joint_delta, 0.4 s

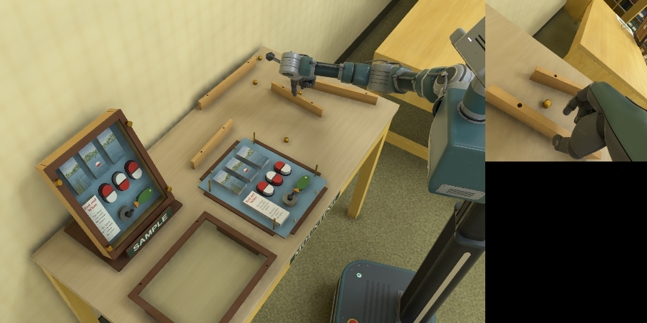R joints 37 44 -29 65 17 -106 112, 519 -501 73, 0 1 -100, -42 -91 0, 21, tips 15 22 125, 15 72 126, 7 43 74, -10 40 66, -21 39 60. Torso joints 775. Base. Camera 374 899 1326, 16 -61 -77, -97 -26 0

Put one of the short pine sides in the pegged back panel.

R502495498486494510503500t500500500i500500500m500500500r500500500l500500500 B500500500
